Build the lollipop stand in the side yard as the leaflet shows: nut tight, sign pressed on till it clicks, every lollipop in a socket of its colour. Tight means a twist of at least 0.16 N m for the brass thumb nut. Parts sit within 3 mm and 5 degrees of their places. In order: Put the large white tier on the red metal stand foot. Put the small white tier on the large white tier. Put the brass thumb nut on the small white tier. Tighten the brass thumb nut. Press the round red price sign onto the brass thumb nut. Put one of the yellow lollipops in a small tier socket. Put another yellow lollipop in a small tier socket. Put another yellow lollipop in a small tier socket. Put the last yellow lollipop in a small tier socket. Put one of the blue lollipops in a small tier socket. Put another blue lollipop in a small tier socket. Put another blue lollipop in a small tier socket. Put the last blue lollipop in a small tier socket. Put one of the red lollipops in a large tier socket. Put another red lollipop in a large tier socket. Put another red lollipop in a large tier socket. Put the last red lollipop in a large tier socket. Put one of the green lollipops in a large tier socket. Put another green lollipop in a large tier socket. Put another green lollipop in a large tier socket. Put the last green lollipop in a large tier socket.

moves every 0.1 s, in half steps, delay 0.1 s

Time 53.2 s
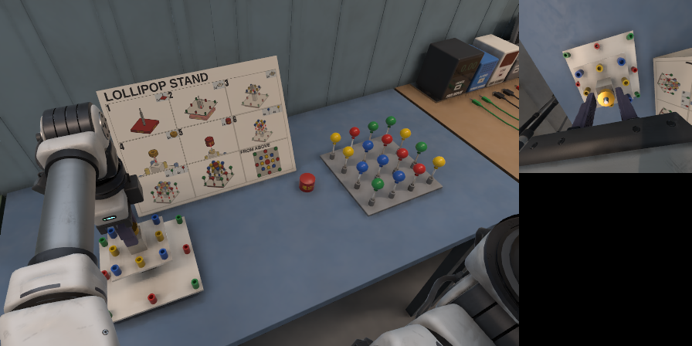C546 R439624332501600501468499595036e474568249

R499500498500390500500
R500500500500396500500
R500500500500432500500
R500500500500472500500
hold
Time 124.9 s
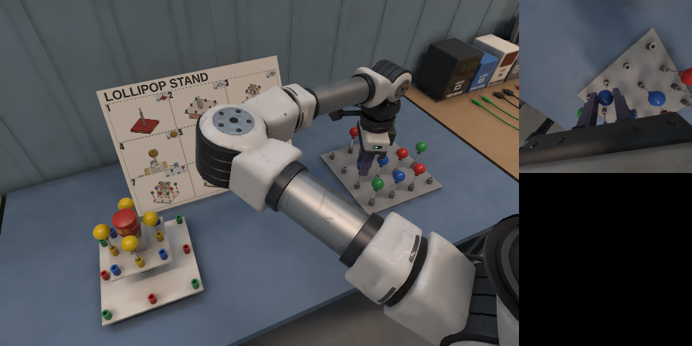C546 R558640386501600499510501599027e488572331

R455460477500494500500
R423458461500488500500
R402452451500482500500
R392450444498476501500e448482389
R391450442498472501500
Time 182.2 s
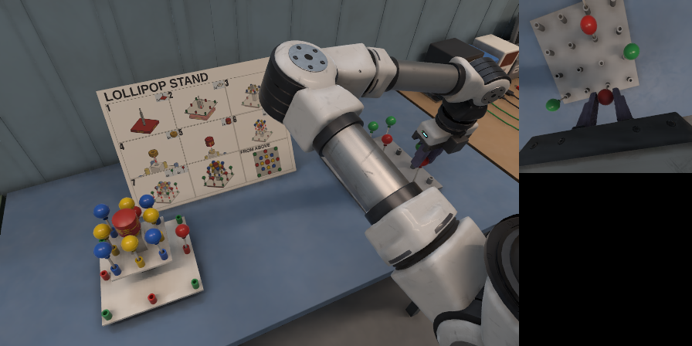C546 R590632384494599515594500535027e510559348

R412430477e422508437
R393438468e414498417
R387446463e415492401
R383452461e419496393
R379458459e427504387
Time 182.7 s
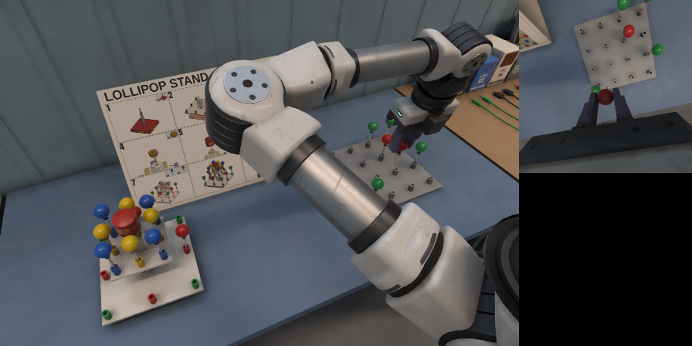C546 R568615378495599516594499534027e491558329

R377462458e432510381
R378466455e442516378
R379468454501500502500e455504368
R380468451e465508368
R380468448e473520372
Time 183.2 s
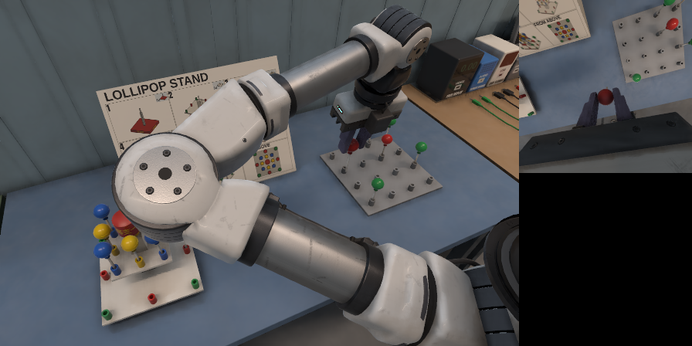C546 R538606366494598516594500534027e475560298

R382468447e480532382
R382468447e490530387
R382466444e501516386
R382468441500500503500e518488381
R384468440e525482388
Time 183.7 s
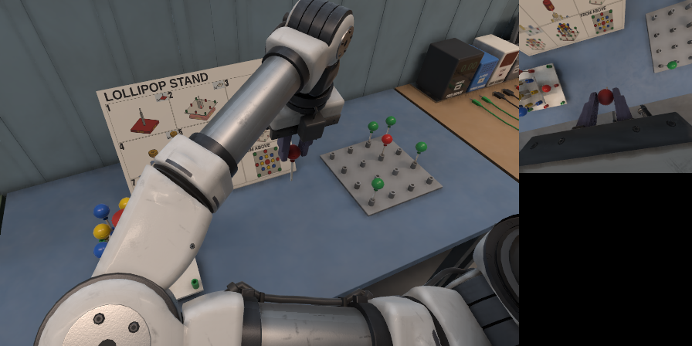C546 R511598353494598517594500534027e471566267

R386468439e528488401
R386470439501500502500e532488410
R390478438e529498423
R396486439e531494431
R404500440e531494439
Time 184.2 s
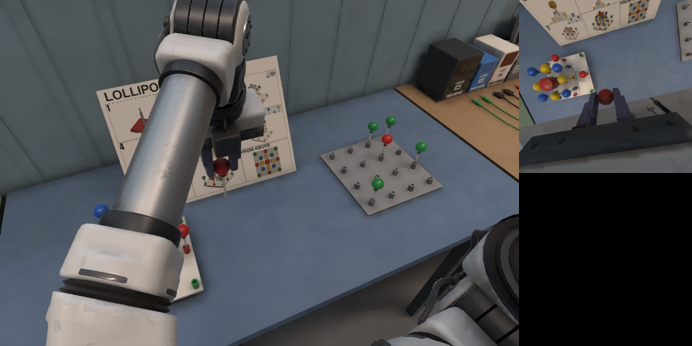C546 R480590336493598518594501534027e478563242

R409510443
R419526446
R425540451
R436556456
R445568461
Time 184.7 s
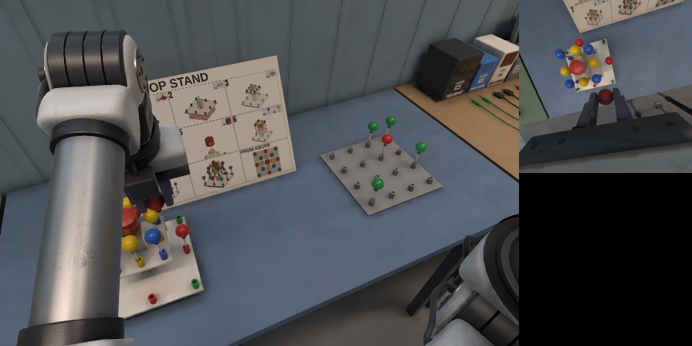C546 R458594321493598518594500534027e484567230

R457582470
R466594475
R475606481
R482608486
R490594493501500502500
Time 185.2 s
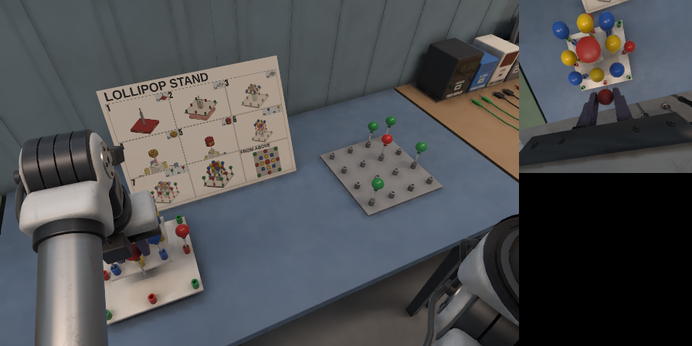C546 R448615314493598518594501534027e486580224

R498570497
R502538499
R500512500
hold
hold
